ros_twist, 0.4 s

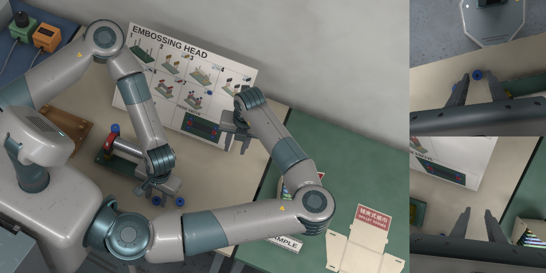R 548 -313 111, 0 1 -100, 31 -95 -1, 38. L 315 -177 28, -1 0 -100, 0 100 0, 44. Base. Camera -295 -490 1617, 48 16 -86, 47 -87 10

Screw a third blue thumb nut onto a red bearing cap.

right_twist: {linear: {x: 0.000, y: 0.000, z: 0.000}, angular: {x: 0.00, y: 0.00, z: 0.00}}
right_gripper: {position: 0.038}
left_twist: {linear: {x: 0.000, y: -0.001, z: -0.003}, angular: {x: 0.00, y: 0.00, z: 0.00}}
left_gripper: {position: 0.044}
cmd_vel: {linear: {x: 0.000, y: 0.000}, angular: {z: 0.000}}
